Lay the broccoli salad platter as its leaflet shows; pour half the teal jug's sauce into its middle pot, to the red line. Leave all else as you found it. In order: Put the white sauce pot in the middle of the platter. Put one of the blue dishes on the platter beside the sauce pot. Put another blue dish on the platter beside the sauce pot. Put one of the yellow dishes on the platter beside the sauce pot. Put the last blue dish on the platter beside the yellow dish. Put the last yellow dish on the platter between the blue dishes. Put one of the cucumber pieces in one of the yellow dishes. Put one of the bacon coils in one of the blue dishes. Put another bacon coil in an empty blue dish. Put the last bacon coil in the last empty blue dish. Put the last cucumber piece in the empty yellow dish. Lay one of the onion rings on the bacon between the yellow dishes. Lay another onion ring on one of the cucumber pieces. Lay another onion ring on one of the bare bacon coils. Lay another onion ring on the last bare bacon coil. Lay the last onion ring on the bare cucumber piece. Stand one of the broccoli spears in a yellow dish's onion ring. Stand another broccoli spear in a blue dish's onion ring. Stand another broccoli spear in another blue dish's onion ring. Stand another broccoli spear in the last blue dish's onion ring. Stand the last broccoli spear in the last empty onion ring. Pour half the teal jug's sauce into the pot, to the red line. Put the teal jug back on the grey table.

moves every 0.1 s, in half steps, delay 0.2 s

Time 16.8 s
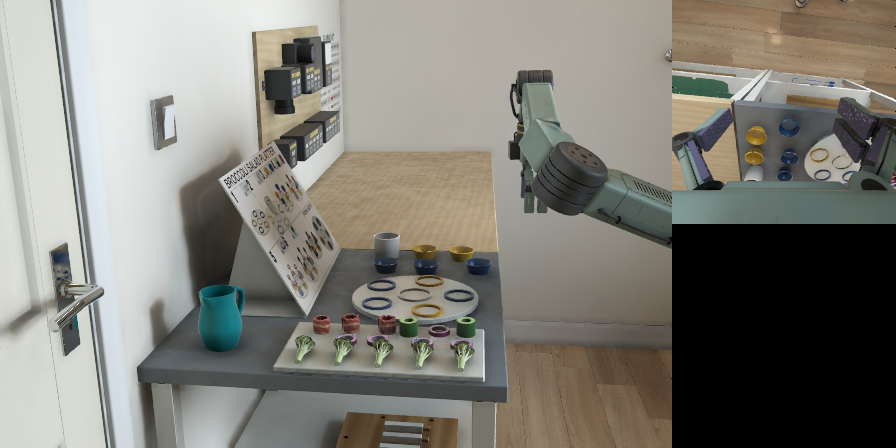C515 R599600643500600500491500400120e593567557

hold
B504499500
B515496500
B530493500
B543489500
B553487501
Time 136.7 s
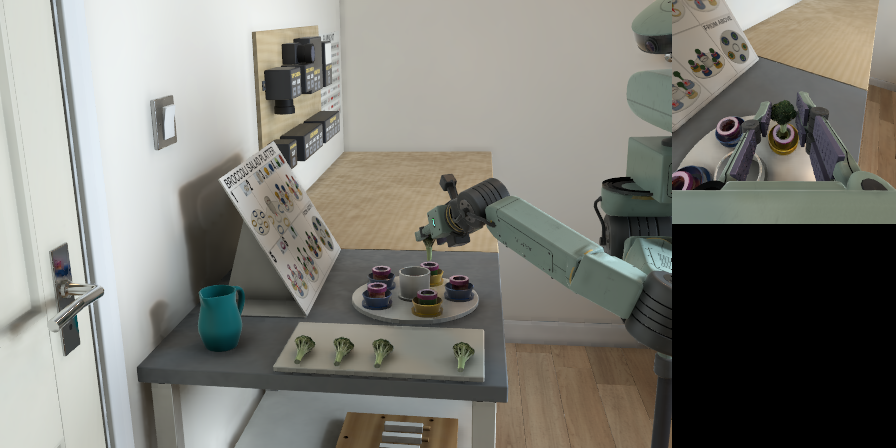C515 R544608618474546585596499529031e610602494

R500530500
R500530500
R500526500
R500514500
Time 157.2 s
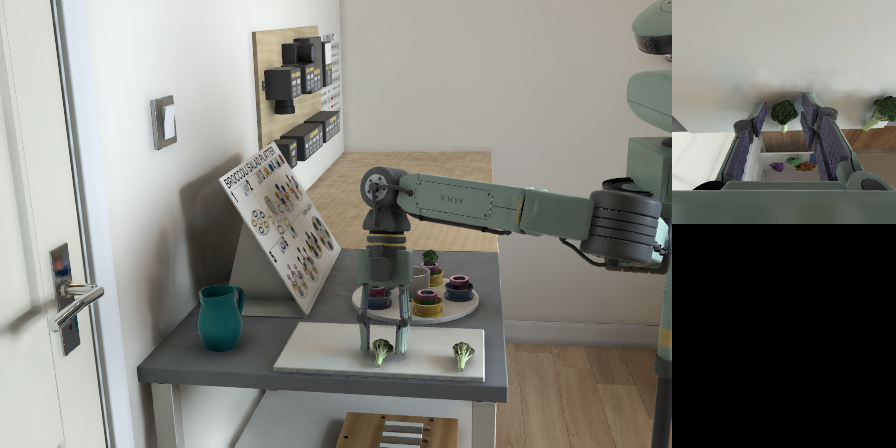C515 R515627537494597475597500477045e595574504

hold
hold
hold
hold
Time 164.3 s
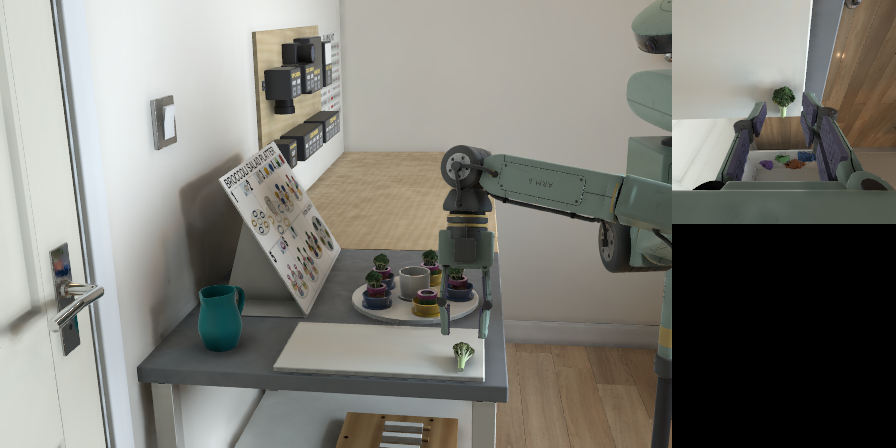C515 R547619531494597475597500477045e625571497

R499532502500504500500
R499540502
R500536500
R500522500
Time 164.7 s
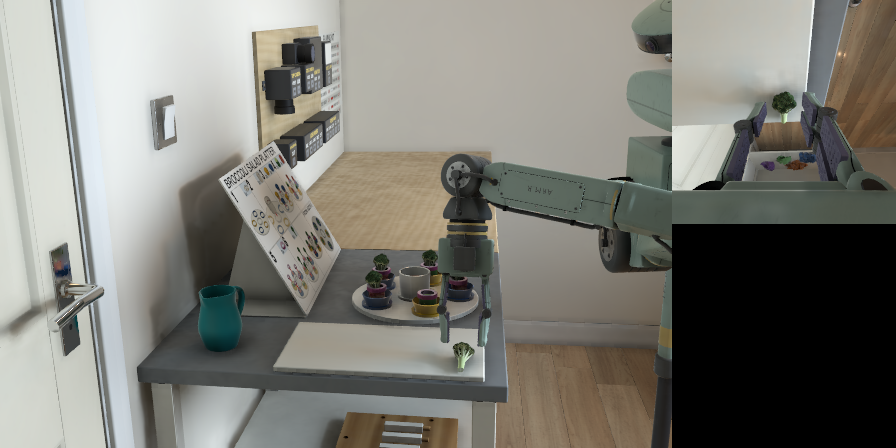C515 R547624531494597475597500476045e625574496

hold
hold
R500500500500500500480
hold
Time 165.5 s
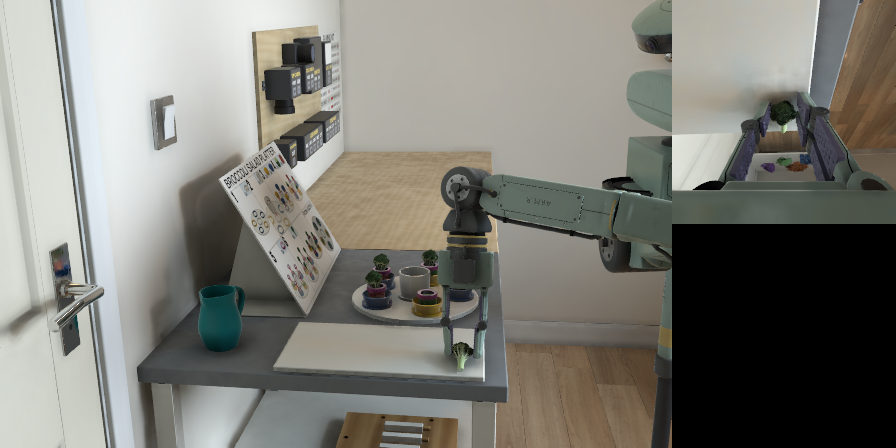C515 R547627531494597475597500476031e625575496

hold
R500500498500500500490
hold
R500500500
hold
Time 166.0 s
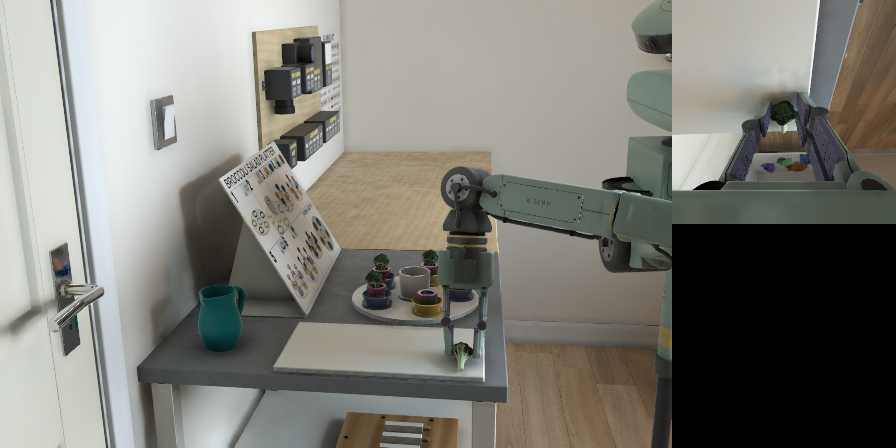C515 R546627531494597475597500476031e625575496

hold
hold
R500486500504498499500
R500470502510496498500
R501452506521492495500
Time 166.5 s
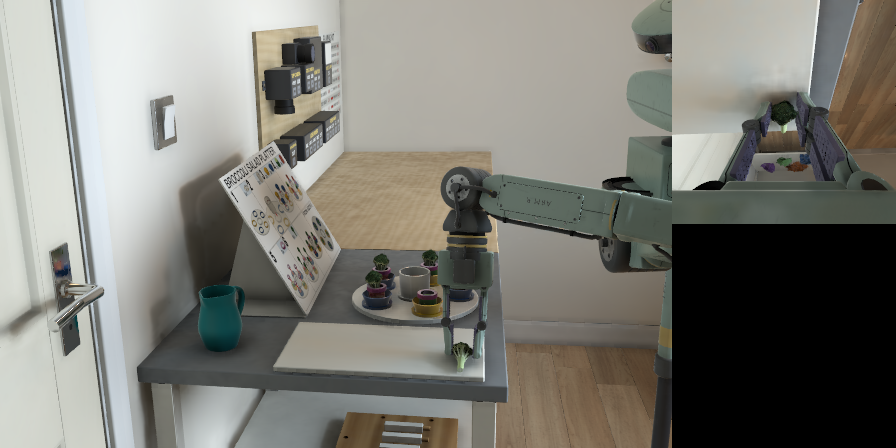C515 R546626531494597476597500476031e625575496

R499442513535486492500
R497438521543482492500
R495438532550480492500
R494446545552480494500
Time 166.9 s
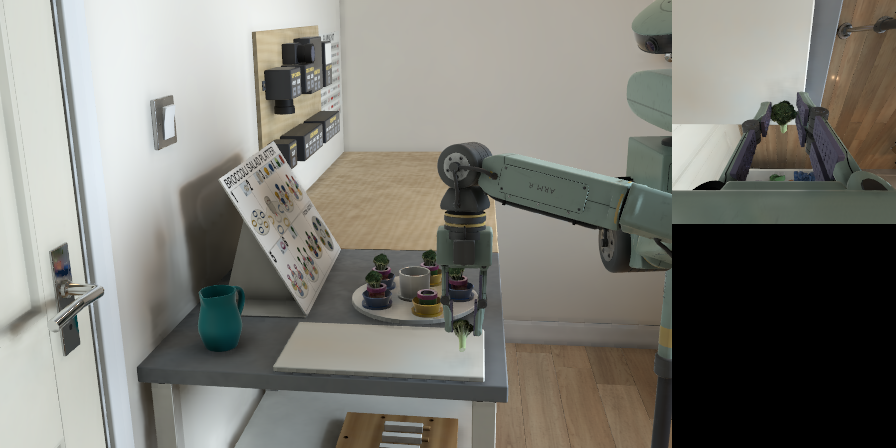C515 R546613535500600503599500487031e625575495

R493456555552480496500
R489470566551480498500e496532493
R487478575553480500500
R487486583554478502500
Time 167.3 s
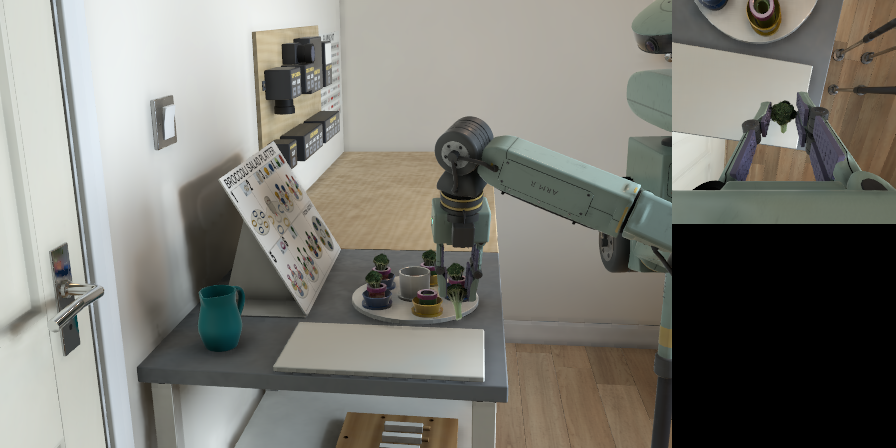C515 R544604547499592540600500502031e623581494

R484492590552480504500
R485498592553480506500
R486502590553480508500e515582492
R488506573547480509500
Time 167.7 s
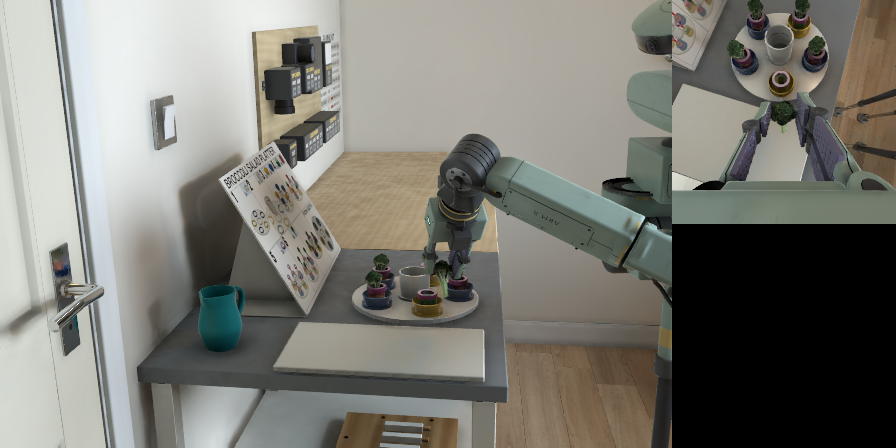C515 R541602564489573567599500516031e624595492

R489512558541482509500
R493518539533488509500
R497522521522492505500
R498516511
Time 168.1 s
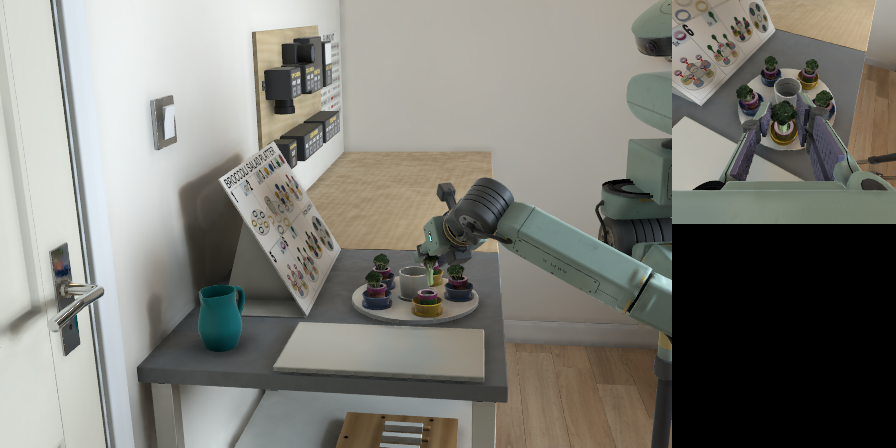C515 R539605577476548585596499528031e628612491

R499506504502498501500
hold
hold
R502512500
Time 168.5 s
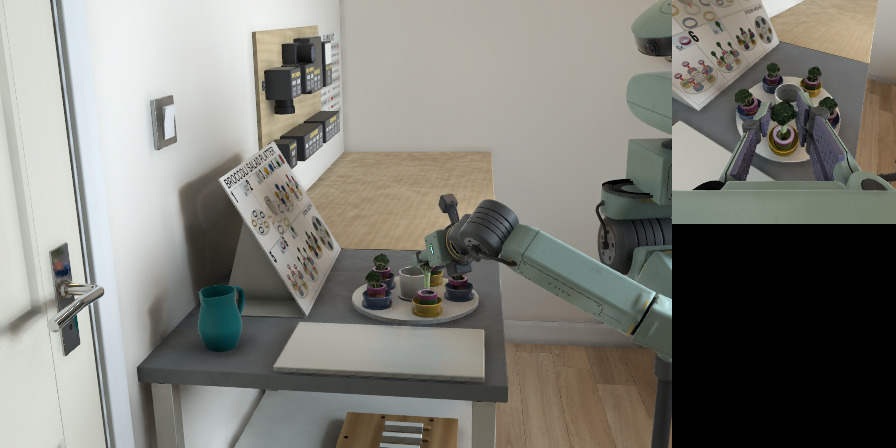C515 R538607578474545585595499530031e630616492

R502526500
R500530498
R500530498
R500528500
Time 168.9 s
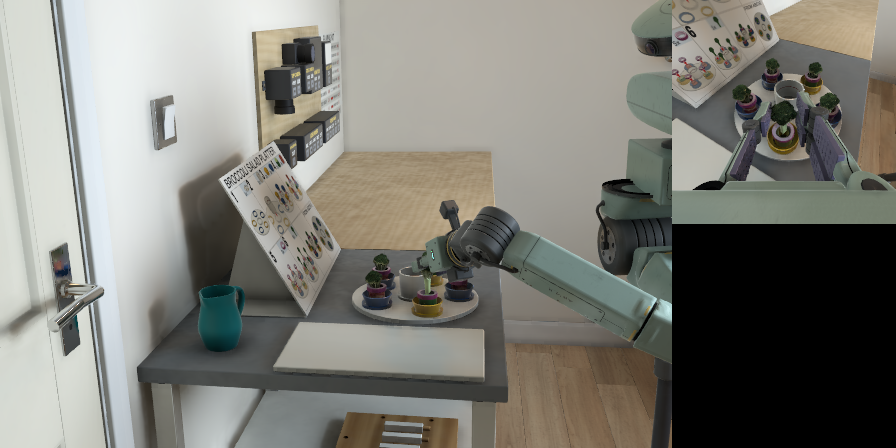C515 R539612578474545586595499530031e631619492

R500526502
R500516500
hold
hold
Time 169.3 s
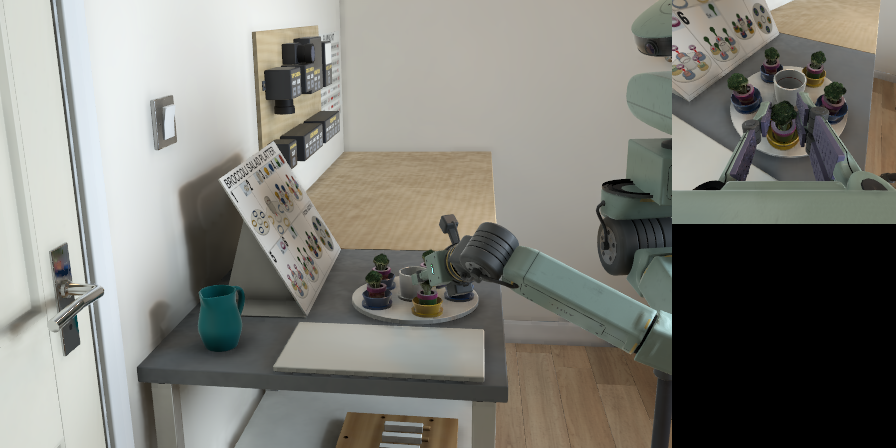C515 R539616578474545585595499530031e632622493

hold
R500500500500500500514
hold
hold
hold
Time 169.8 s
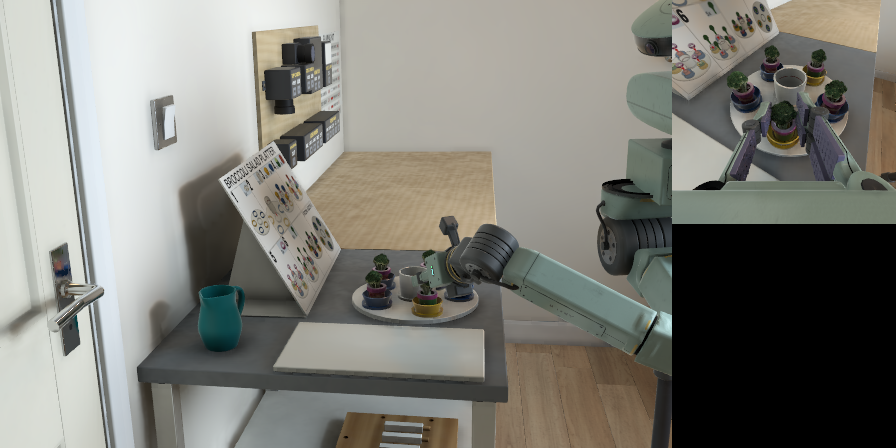C515 R539616578474545585595499530038e632622493

hold
hold
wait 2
R500482500
R500466500
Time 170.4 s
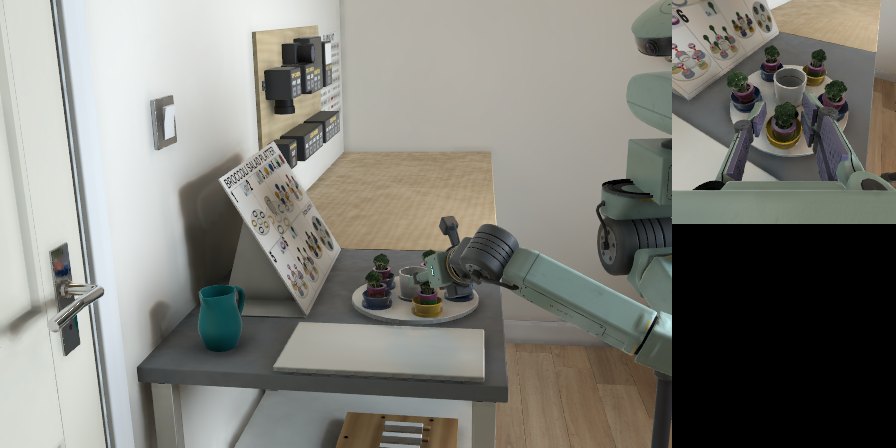C515 R539616578474545585595499530045e632622493

R500474500e484512504
Re473554515
Re468572522
Re465572525
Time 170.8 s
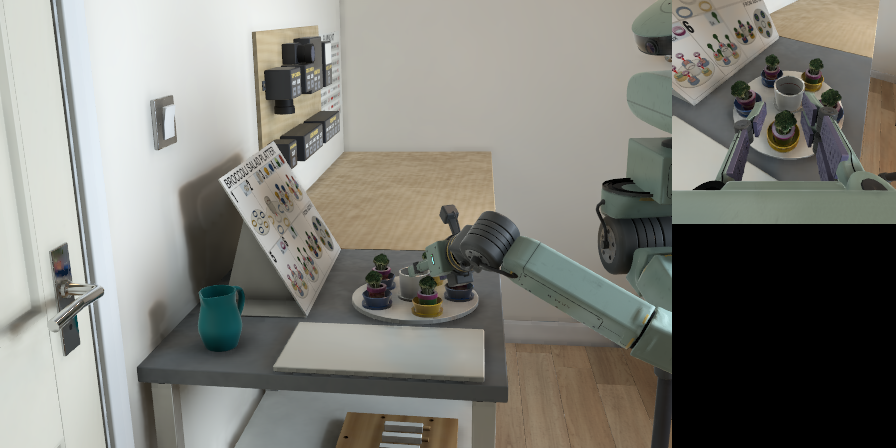C515 R539611577474545585596499530045e629625494

R500500502e462568530
Re460564532
Re461560534
R498496500500498500540e462548532
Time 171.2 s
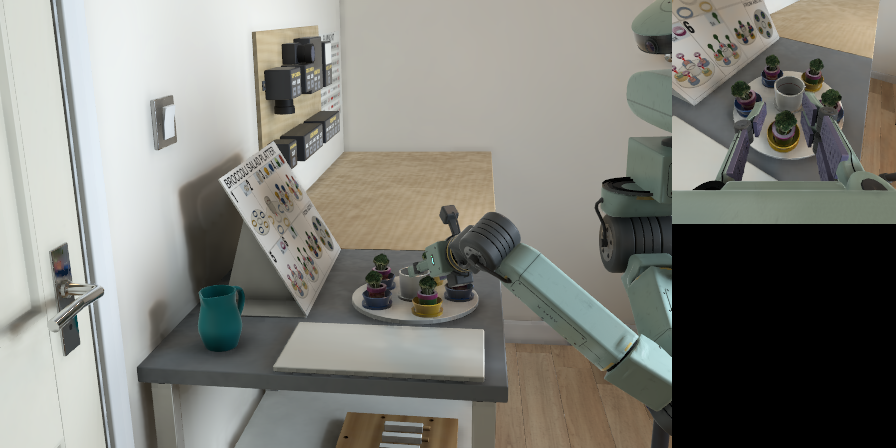C515 R539611578474545585595499530045e621640500

R489466498498484499540e474498504
R478436495493468496540e488442474
R459434491490454494540
R438448488490446494536
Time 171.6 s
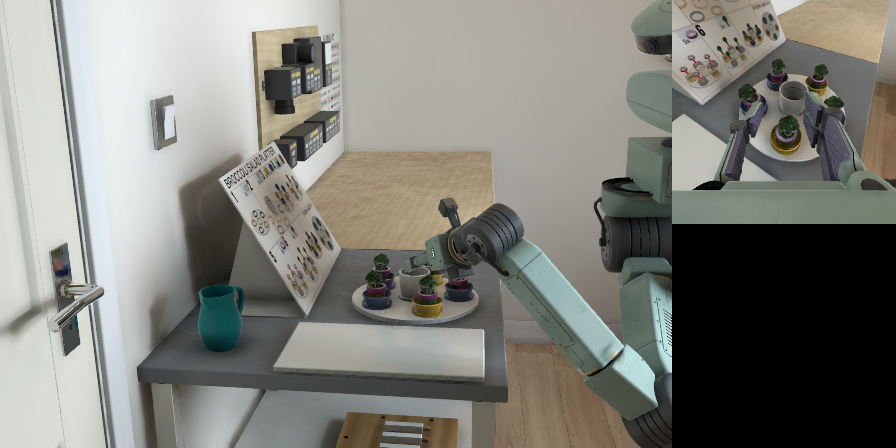C515 R536604577464547581591499541060e615640501

R422468484490442494500
R413480482490442494500
R405490480492444494500
R396498477494444491500
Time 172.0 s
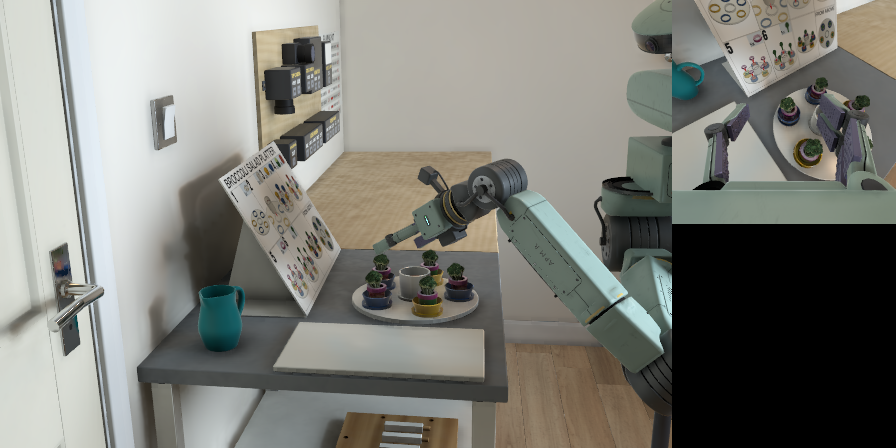C515 R518596573436556553563499578096e612619495

R389502475494440491500
R389502475494440491500
R389502475495442489500
R387502475497440488500
